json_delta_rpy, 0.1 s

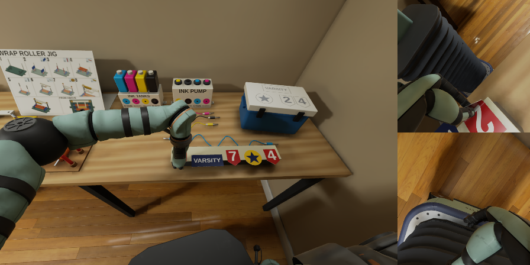R 57 -211 403, 35 82 -45, -28 -37 -89, 81, tips 13 -10 103, 18 89 104, 3 90 105. L 412 -36 875, 37 -8 -93, 91 -19 38, 0, tips 13 -33 104, 14 -42 105, 5 -37 58. Base. Head -15 42. Camera 146 -22 1349, 62 -19 -76, -25 -97 4

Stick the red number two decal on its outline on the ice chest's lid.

{}
